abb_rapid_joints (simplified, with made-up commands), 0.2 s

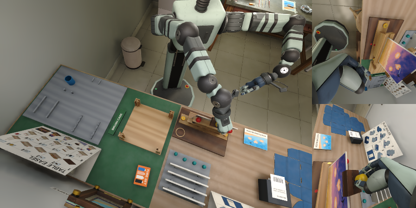R joints 126 -14 -1 49 -31 -45 26, 639 6 312, -24 13 -96, 93 33 -18, 14, tips 14 25 104, 17 52 105, -1 52 105, -9 36 47. L joints 124 72 55 112 35 -37 89, 479 190 283, 40 -92 -2, 24 9 97, 0, tips 18 -37 68, 14 -40 105, 5 -37 63, -8 -34 56. Torso joints 764. Base. Camera 806 -331 962, -41 7 -91, 11 99 3
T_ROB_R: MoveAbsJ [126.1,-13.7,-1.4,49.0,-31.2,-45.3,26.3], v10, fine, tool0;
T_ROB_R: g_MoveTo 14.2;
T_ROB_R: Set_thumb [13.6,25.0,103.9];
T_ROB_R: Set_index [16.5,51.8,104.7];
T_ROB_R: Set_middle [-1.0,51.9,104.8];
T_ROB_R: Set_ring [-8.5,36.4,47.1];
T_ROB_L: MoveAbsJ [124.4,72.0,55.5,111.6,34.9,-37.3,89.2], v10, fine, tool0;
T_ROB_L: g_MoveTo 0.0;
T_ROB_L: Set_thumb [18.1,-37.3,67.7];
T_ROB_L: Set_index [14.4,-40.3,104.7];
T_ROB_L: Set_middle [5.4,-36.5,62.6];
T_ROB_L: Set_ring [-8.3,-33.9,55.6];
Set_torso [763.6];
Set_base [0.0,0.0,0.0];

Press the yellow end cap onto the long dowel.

T_ROB_R: MoveAbsJ [126.2,-13.7,-1.3,48.9,-31.1,-45.5,26.4], v10, fine, tool0;
T_ROB_R: g_MoveTo 0.3;
T_ROB_R: Set_thumb [12.6,60.0,84.9];
T_ROB_R: Set_index [16.6,32.7,96.7];
T_ROB_R: Set_middle [4.0,32.9,94.8];
T_ROB_L: Set_thumb [18.1,-37.5,67.7];
T_ROB_L: Set_index [14.4,-40.0,104.6];
T_ROB_L: Set_middle [5.4,-36.5,62.5];
T_ROB_L: Set_ring [-8.1,-33.7,56.3];
Set_base [0.2,-0.1,0.0];
